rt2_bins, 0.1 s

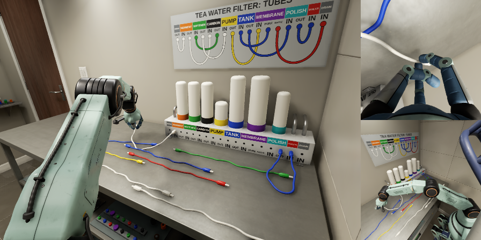R 608 460 51, 38 31 -87, 68 55 49, 15, tips 0 29 102, 9 -1 143, -9 -1 142. Base. Camera -52 -248 430, 80 49 -35, 50 -86 -6

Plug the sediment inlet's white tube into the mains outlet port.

0 122 112 131 127 128 115 225 128 128 128 128 128 128 128 128 128 128 128 128
